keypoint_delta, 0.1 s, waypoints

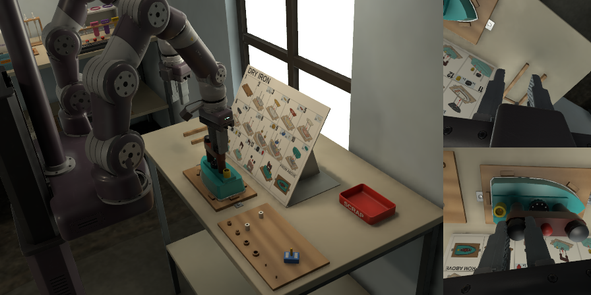R -74 688 1177, 0 100 0, -64 0 77, 23. L -196 628 1399, 1 100 0, -77 0 64, 33. Base. Camera 1664, -5 51 86, 100 10 0

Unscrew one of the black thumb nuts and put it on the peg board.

R500500500489501522511501479 L501500500 B500501500
